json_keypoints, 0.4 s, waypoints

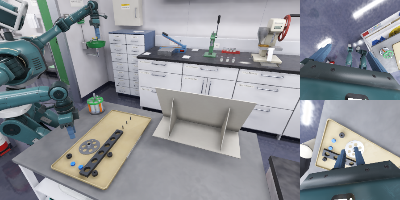R 280 -550 115, 0 1 -100, 5 100 1, 27. L 530 233 405, 0 0 -100, 0 -100 0, 110. Base. Camera 388 -1202 592, 33 81 -49, 92 -38 -2
{"right": {"points": [280.0, -551.1, 235.4, 278.5, -573.2, 115.1, 281.0, -526.5, 115.6]}, "left": {"points": [530.4, 233.1, 524.5, 530.5, 168.0, 404.6, 530.3, 298.0, 404.5]}, "base": [0.0, 0.0, 0.000]}

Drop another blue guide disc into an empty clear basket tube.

{"right": {"points": [257.7, -619.2, 190.3, 256.4, -642.9, 70.4, 258.6, -596.1, 70.3]}, "left": {"points": [530.5, 233.1, 524.6, 530.6, 168.1, 404.6, 530.4, 298.1, 404.6]}, "base": [0.1, 0.1, 0.000]}
